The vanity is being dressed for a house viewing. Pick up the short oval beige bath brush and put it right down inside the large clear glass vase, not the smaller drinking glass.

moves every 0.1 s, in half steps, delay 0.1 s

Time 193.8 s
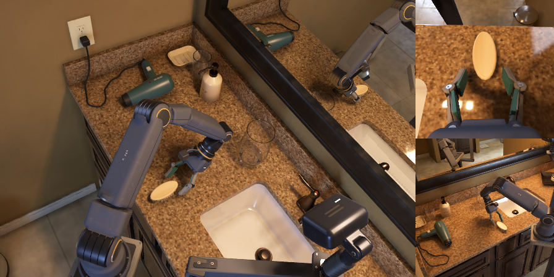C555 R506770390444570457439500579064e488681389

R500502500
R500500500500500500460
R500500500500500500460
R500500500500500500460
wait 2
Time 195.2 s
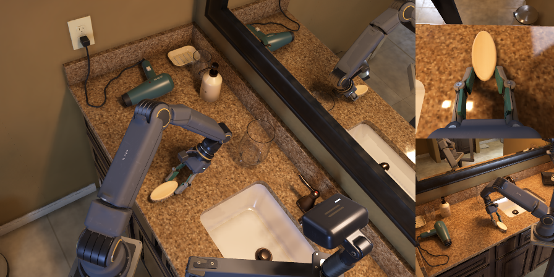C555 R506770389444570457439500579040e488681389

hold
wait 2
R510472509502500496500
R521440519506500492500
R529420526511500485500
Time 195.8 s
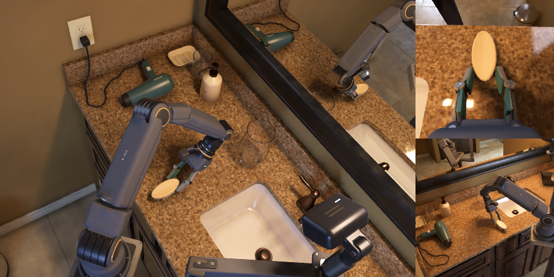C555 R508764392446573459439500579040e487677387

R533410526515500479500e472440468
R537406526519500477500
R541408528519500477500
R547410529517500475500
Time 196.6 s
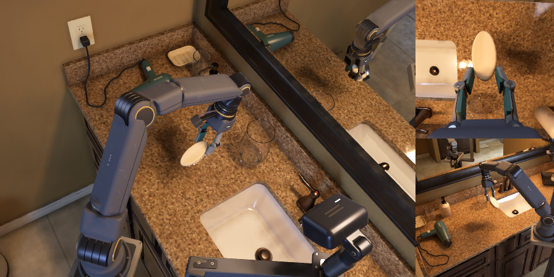C555 R529724404479596483439500579040e480656371

R570428530521500473500
R576434530522500471500
R582440532522500471500
R586452535522500471500
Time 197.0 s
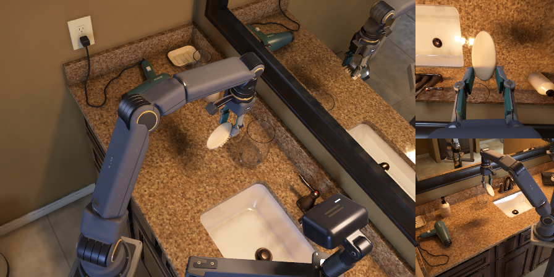C555 R545709411499600499439500579040e484656369

R590464535524500471500e526514507
R592482537524500471500
R590498537522500471500
R576512532519500473500
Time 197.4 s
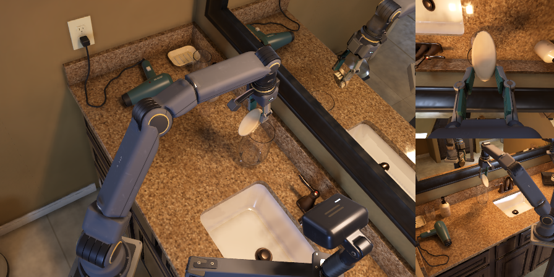C555 R565704418521597516439500579040e491660371

R557520525515500479500
R529514514509500488500
R510506505
hold
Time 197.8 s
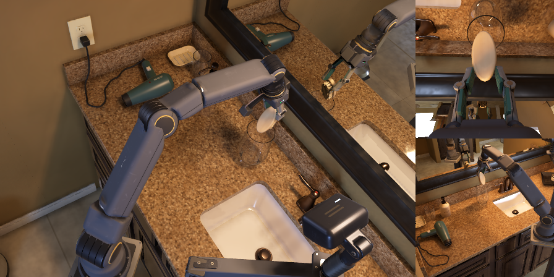C555 R573706422530593522439500579040e492661371

hold
hold
R498502500
R496518500
R494546502
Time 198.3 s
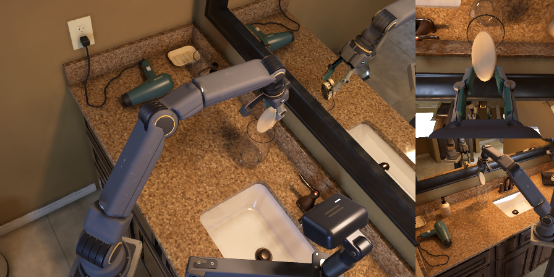C555 R573707422530593522439500579040e492661371

R490568501500500502500
R490574497498500504500
R492574496
R494572498498500502500
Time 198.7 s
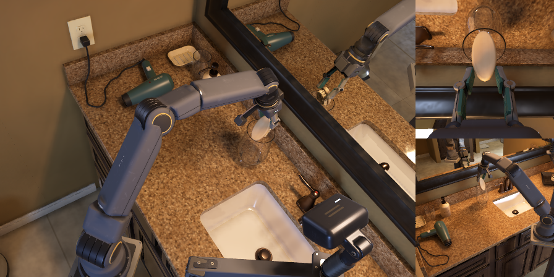C555 R571722422528593522439500579040e490662373

R496562498498500502500
R498554498498500502500
R500548498498500502500
R502544500
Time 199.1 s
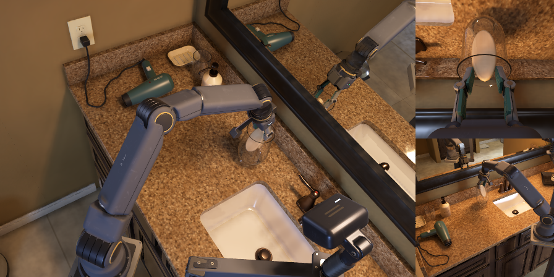C555 R571736421527594520439500579040e492665376

R504540504
R504534504e505518512
R504530502e503516512
R504526502
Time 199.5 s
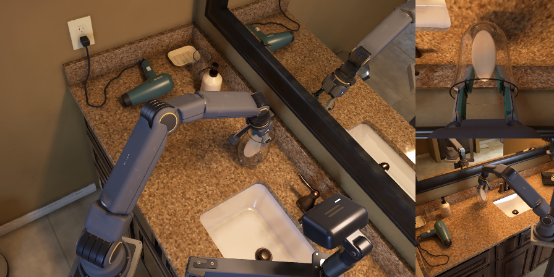C555 R571744422526594520439500579040e493669378

R502520502
R502516502
R504510500
R502504500
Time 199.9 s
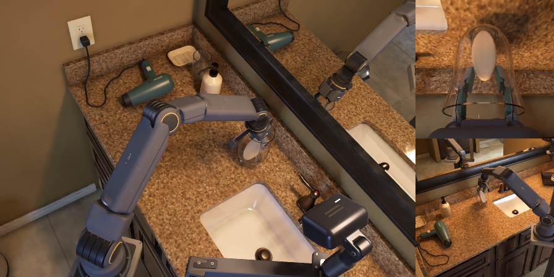C555 R572749422527594520439500579040e494670379

hold
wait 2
R500500500500500500510
R500500500500500500504
R500496500
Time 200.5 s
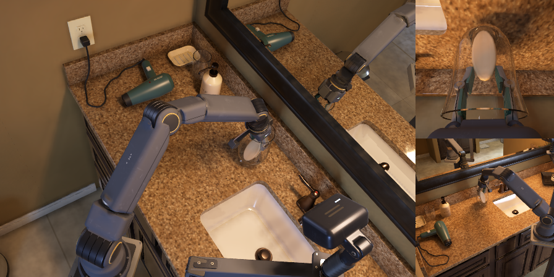C555 R572749422527594520439500579040e494670379

R498492498
R496482498500500500497
R496472498500500500495
R496458496
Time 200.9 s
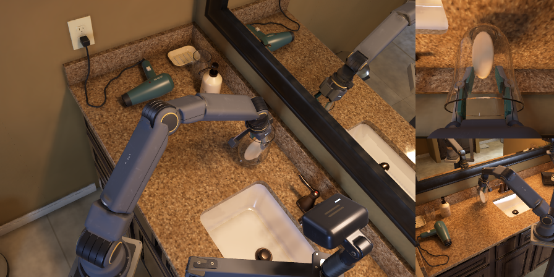C555 R572745422527594520439500579038e493668378

R494444494
R494428498
R498416502
R500408498500500500519
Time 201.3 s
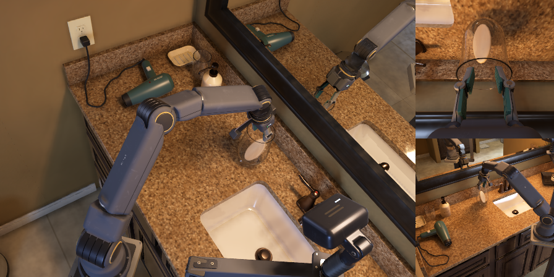C555 R571727421527594520439500579040e491663375

R494406492
R481418483500500500540
R468434470500500500536
R458452462500500502539e458460470
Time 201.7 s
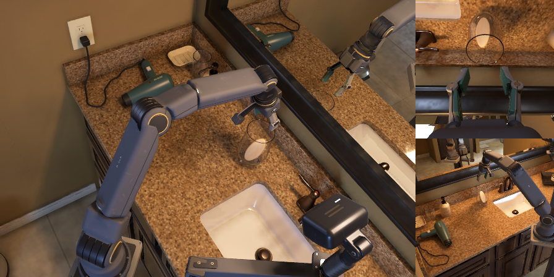C555 R567711417527594520439500579066e486656368

R458470460
R468486470
R485496487
hold
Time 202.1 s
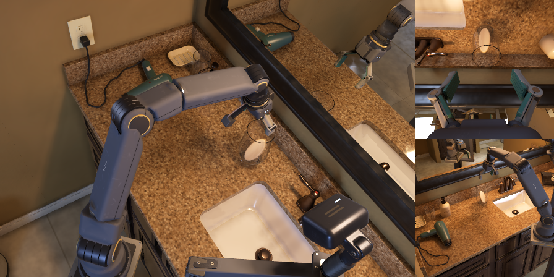C555 R560707411526594521439500579096e480650363

hold
hold
hold
hold
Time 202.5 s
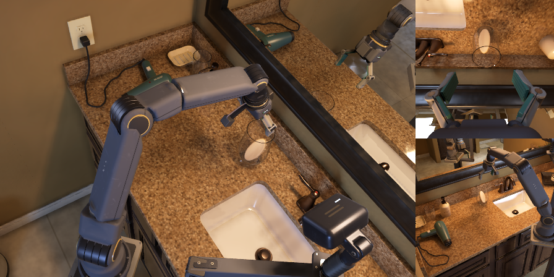C555 R560707411526594520439500579096e480650363

hold
hold
hold
hold
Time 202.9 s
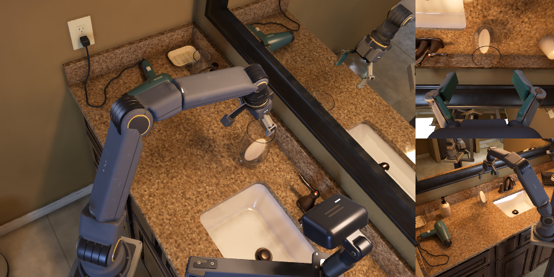C555 R560707411526594520439500579096e480650363

done
